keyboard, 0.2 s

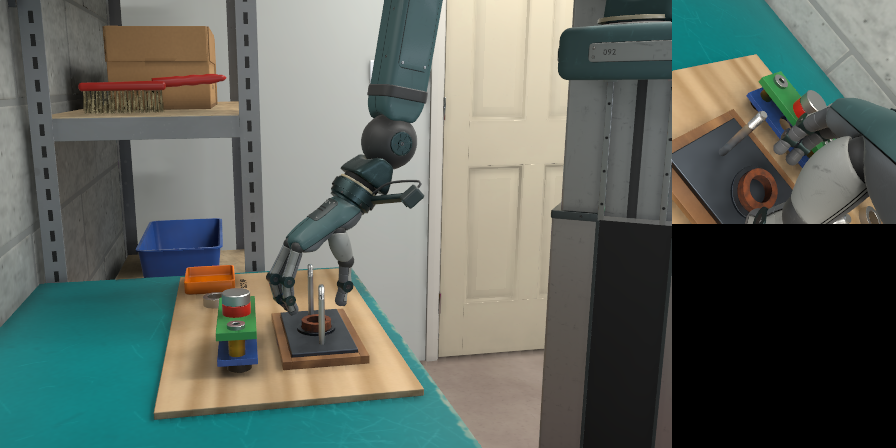R -30 283 853, -1 100 -1, -92 -2 -38, 56, tips 15 11 124, 24 82 125, 6 83 125. Base. Camera 350, 0 21 98, 100 1 0

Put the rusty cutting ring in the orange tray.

> f1 x1
